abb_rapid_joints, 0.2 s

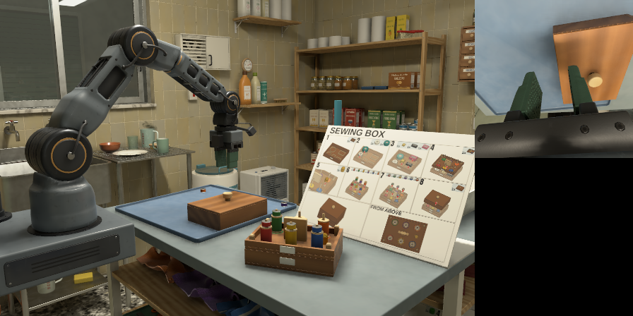R joints -4 34 88 -1 58 -2, 566 30 148, -1 -1 -100, 11 -99 1, 37. Torso joints 540. Base. Camera -229 -947 381, 64 75 -17, 76 -65 -2
MoveAbsJ [-3.5,33.7,88.5,-0.5,58.2,-2.5], vmax, fine, tool0;
g_MoveTo 36.5;
Set_torso [540.2];
Set_base [0.0,0.0,0.0];

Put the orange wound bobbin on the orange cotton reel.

MoveAbsJ [-9.0,37.3,82.4,-0.2,60.6,2.8], vmax, fine, tool0;
Set_base [0.1,0.0,0.0];
